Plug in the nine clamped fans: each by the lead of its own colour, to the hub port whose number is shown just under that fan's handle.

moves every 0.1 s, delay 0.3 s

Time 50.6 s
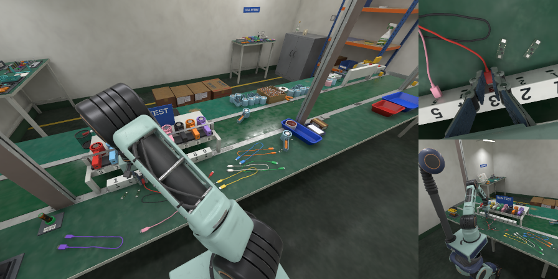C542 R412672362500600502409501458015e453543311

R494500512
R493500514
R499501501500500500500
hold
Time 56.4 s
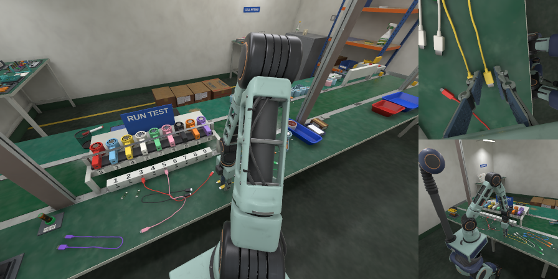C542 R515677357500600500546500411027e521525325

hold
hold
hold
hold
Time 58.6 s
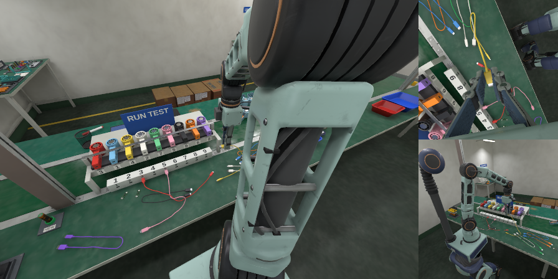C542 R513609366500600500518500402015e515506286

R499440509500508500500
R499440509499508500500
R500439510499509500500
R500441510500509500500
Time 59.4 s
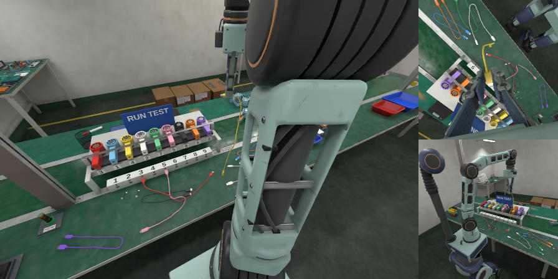C542 R512556373500600500492500400015e515506287

R500481504
R501492502500502499500
R501498502
hold
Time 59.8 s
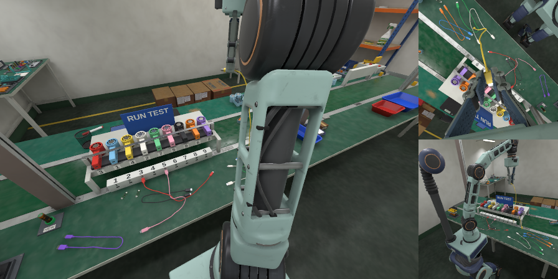C542 R512539376500600500484500401015e515509297

hold
hold
hold
hold
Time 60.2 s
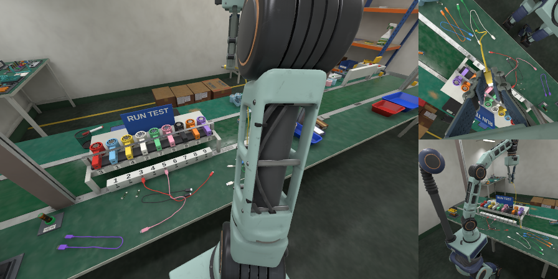C542 R512538376501600500482500402015e515510300

hold
hold
hold
hold
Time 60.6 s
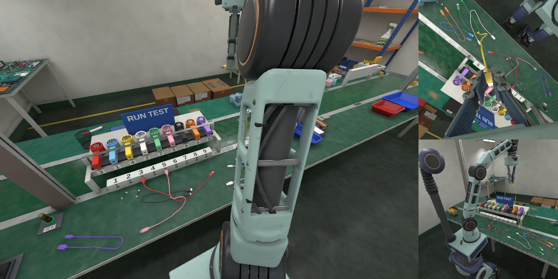C542 R512538376501600500482500402015e515510300

hold
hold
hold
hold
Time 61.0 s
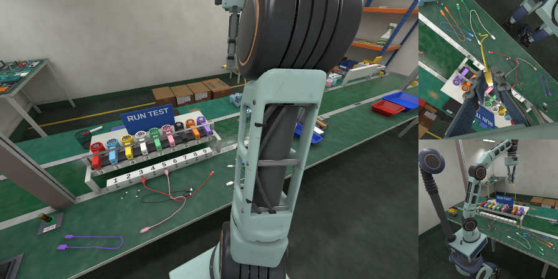C542 R512538376501600500482500402015e515510300

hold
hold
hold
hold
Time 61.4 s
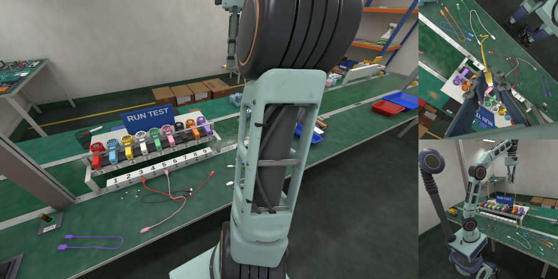C542 R512538376501600500482500402015e515510300

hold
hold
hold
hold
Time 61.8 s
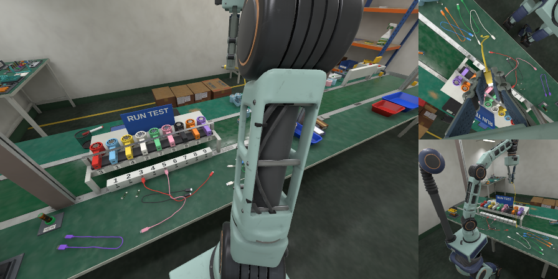C542 R512538376501600500482500402015e515510300

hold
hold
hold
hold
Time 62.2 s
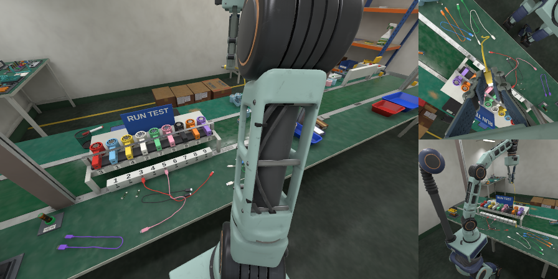C542 R512538376501600500482500402015e515510300

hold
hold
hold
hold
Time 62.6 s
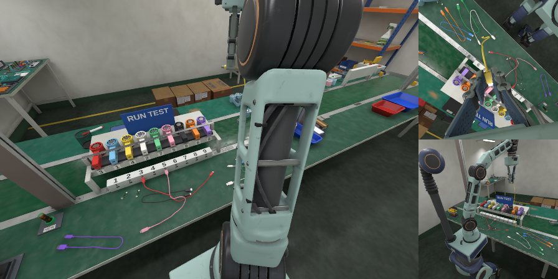C542 R512538376501600500482500402015e515510300

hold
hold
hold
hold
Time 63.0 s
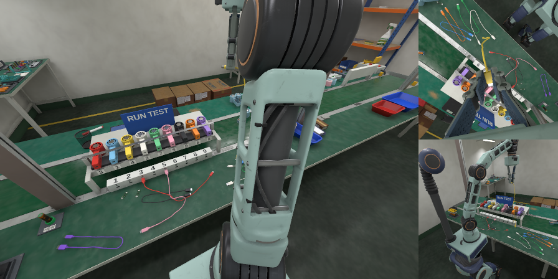C542 R512538376501600500482500402015e515510300

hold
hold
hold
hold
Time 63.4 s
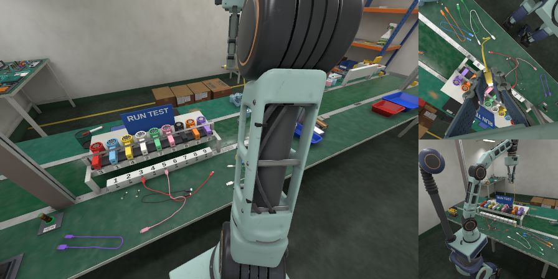C542 R512538376501600500482500402015e515510300

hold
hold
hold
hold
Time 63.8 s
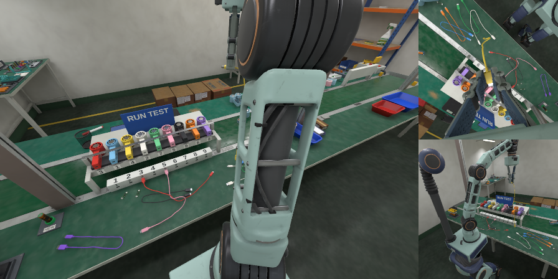C542 R512538376501600500482500402015e515510300

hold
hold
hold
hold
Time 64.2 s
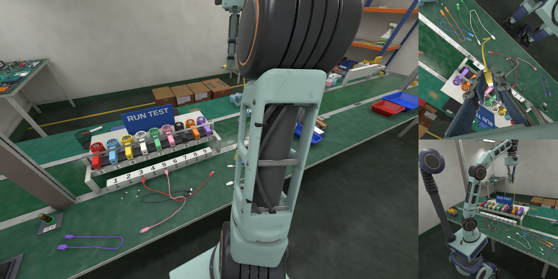C542 R512538376501600500482500402015e515510300

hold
R496505498500501500500
R490511495500502500500
R482519491500505500500
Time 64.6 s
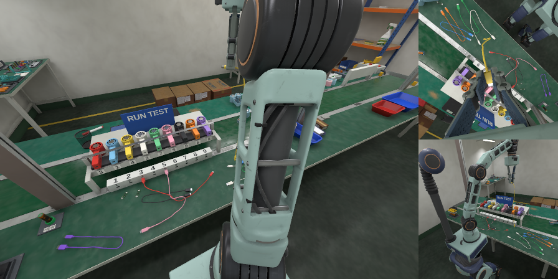C542 R512538376501600500482500402015e515510300

R475527488500507501500
R469536486500509501500
R465540484500510501500
R464542483500510500500
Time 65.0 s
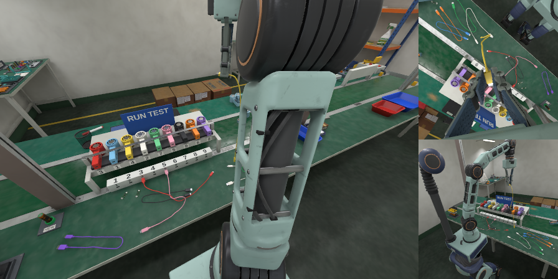C542 R507544374501600500477500403015e514508295

R465543482501510500500
R466546483501511501500
R469547483500511501500
R472548485500510501500
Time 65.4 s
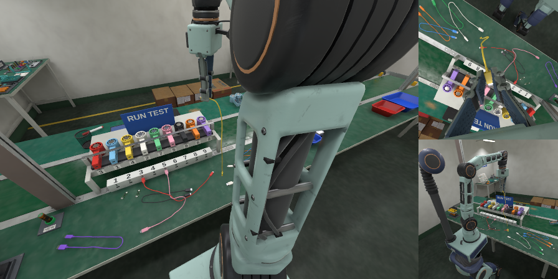C542 R492562367500600500463500407015e512506284

R473549485500510501500
R473550485500511501500
R473550485500511501500
R474549485500510501500
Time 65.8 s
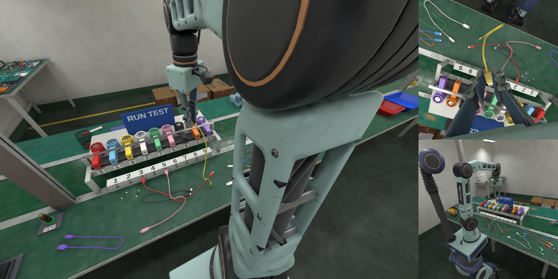C542 R479583360500600501449501414015e510505278

R474549485500510501500
R474551485501511500500
R474550485501511500500
R473550485500510501500
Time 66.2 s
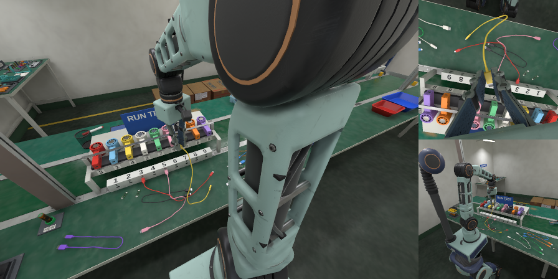C542 R467605353499600501436500423015e509505280

R473549487500510501500e487509530
R472549491501511501500
R471548497501511501500
R469546505500511501500
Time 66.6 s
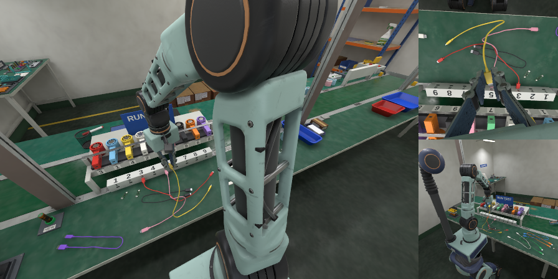C542 R455627347500600501425501434015e504508290

R468544513500510501500
R468543518501510501500
R470541522501509500500
R475537525501507500500
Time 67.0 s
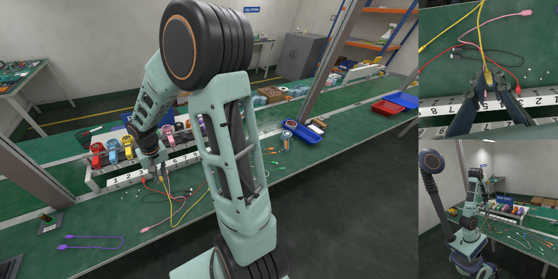C542 R442648347500600501415501447015e494515306

R481532527501505501500
R487524525
R492516521
R496509514
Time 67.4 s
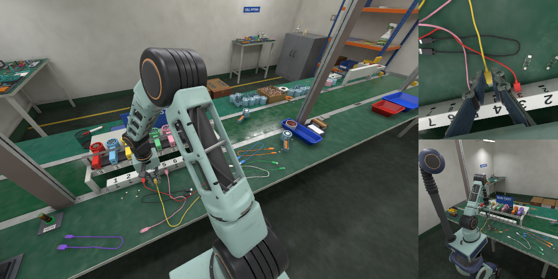C542 R430665356501600501409501458015e479529320

R498504508
hold
hold
hold
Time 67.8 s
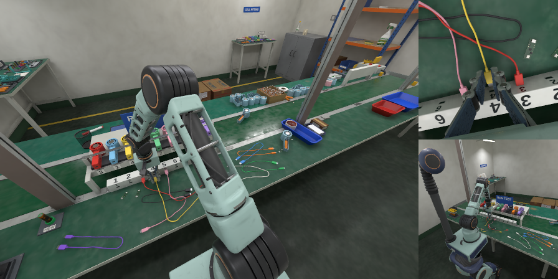C542 R427672364500600502409501459015e475537326

R500500501
R499500504500501500500
R499500506
R498500506
R498500505
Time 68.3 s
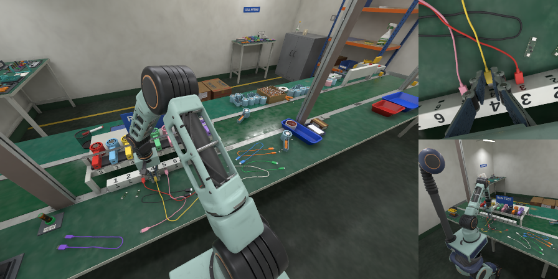C542 R427672365500600502409501459015e475538327

R498500505
R498500506501500500500
R497500507
R497500508
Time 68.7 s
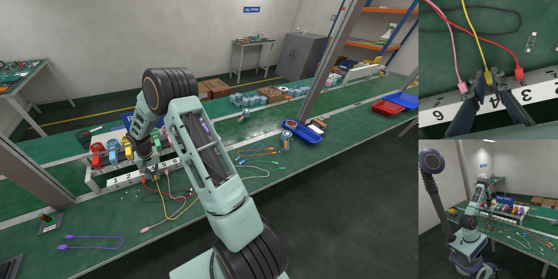C542 R426672367500600502408501460015e474539328

R496500509
R496500511
R496500511
R495500512
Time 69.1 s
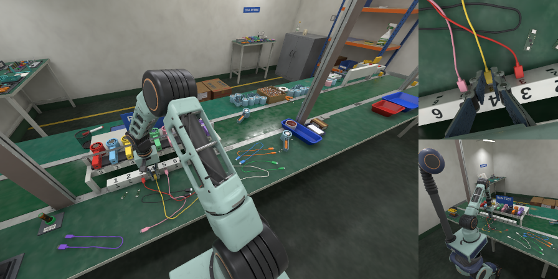C542 R426672368500600502408501460015e474540329

R494500514
R493500516
R500501501500500500500
R500501500
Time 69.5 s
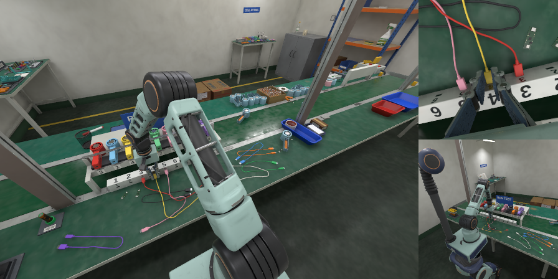C542 R425672370501600500409501459015e473541330

hold
hold
hold
hold
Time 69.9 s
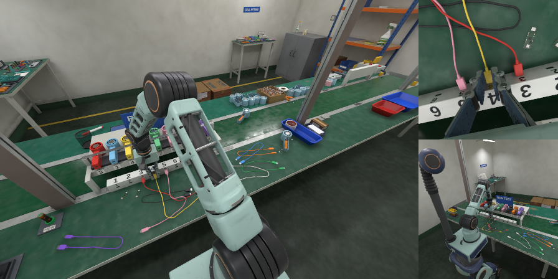C542 R425672369502600500409501459015e474541329

R500501501500500500512
hold
hold
hold
R500498499
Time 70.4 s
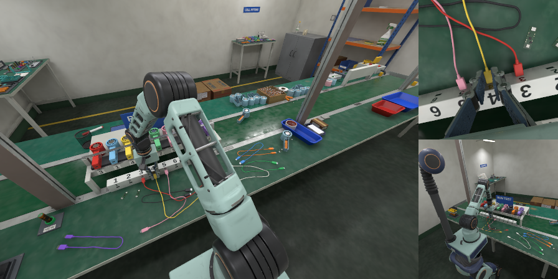C542 R425672369502600500409501459018e474541330

R500496498
R505492497500498500500
R513489496500495500500
R525489495500489500500
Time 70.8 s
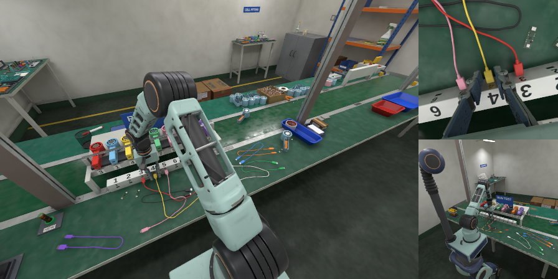C542 R425672369502600500409501459027e474541329

R537490495500483500500
R549493495500478500500
R556495495500474500500
R560497495500473500500
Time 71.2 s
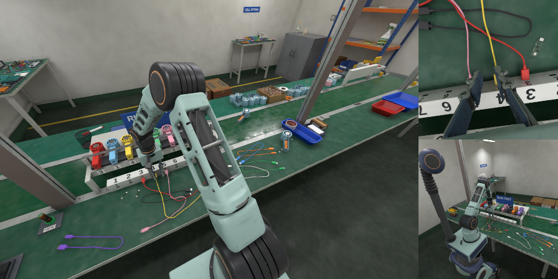C542 R433667367502600500414501448027e479536328

R561497495500472500500
R562497495500471500500
R562496496499471500500
R560497496499472499500
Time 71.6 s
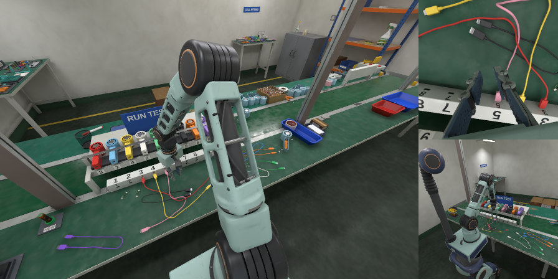C542 R457665365501600501440501420027e494528326

R562497495500471499500
R561497495500471500500
R561497496500471500500
R558497496500473499500
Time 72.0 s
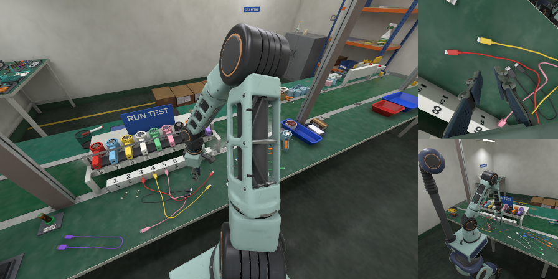C542 R484664362500600501479501402027e513523323

R552498496499476499500e537500486
R541498497499481499500e530501489
R527499498500488499500
R515499499500493499500
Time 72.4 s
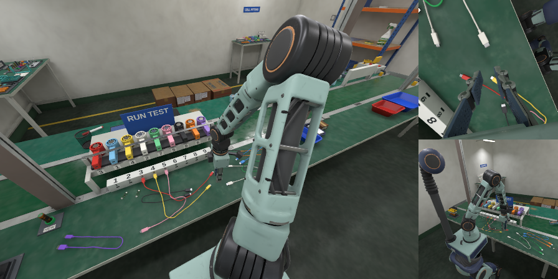C542 R509662360499600501520501402027e531520316

hold
R501500500
hold
hold
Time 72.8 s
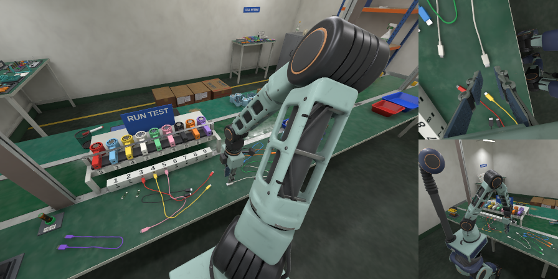C542 R520662359500600500536500407027e540521313

R502504501
R504509502
R507517504500499500500
R510522505
